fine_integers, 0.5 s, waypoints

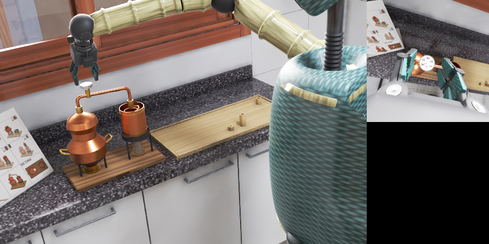R 923 134 1334, 47 -18 -87, -37 -93 0, 60. Base. Camera -417 1027 1896, 62 -64 -45, -74 -66 -9
92268,13407,133408,28910,-5611,7772,6017,0,0,0

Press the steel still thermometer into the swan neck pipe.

83583,16895,138250,28903,-5619,7774,6016,4,1,3
